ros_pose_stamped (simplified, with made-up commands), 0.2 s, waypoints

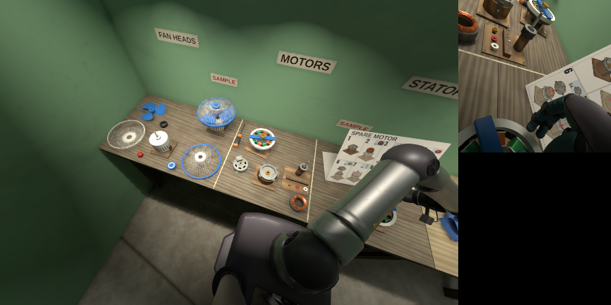R 438 -381 111, 0 0 -100, 53 85 0, 27, tips 24 32 122, 24 74 125, 6 74 125, -10 40 66, -21 39 60. Base. Camera 8 176 874, 49 17 -85, 33 -94 0
pose: {position: {x: 0.4383, y: -0.3813, z: 0.1108}, orientation: {x: -0.274, y: -0.962, z: -0.002, w: 0.002}}
gripper: {position: 0.0274}
thumb: {thumb_x: 0.0236, thumb_y: 0.0317, thumb_z: 0.1220}
index: {index_x: 0.0238, index_y: 0.0741, index_z: 0.1254}
middle: {middle_x: 0.0064, middle_y: 0.0741, middle_z: 0.1250}
ring: {ring_x: -0.0098, ring_y: 0.0403, ring_z: 0.0662}
little: {little_x: -0.0214, little_y: 0.0390, little_z: 0.0598}
base: {forward: 0.0000, left: 0.0000, turn_left: 0.000}

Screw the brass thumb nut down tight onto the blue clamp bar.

pose: {position: {x: 0.4130, y: -0.4042, z: 0.1093}, orientation: {x: -0.273, y: -0.962, z: 0.000, w: 0.001}}
gripper: {position: 0.0382}
thumb: {thumb_x: 0.0119, thumb_y: 0.0202, thumb_z: 0.1245}
middle: {middle_x: 0.0063, middle_y: 0.0742, middle_z: 0.1250}
ring: {ring_x: -0.0098, ring_y: 0.0404, ring_z: 0.0657}
little: {little_x: -0.0213, little_y: 0.0389, little_z: 0.0598}
base: {forward: 0.0001, left: 0.0000, turn_left: 0.000}
